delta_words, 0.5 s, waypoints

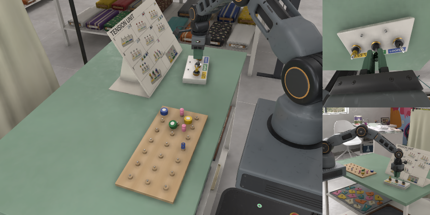R 135 615 1106, 0 100 0, 19 1 98, 12. Base. Camera 701, -3 63 77, 100 4 0

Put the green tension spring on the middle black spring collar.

R down 25 tipaway 0 open 15 B500500500
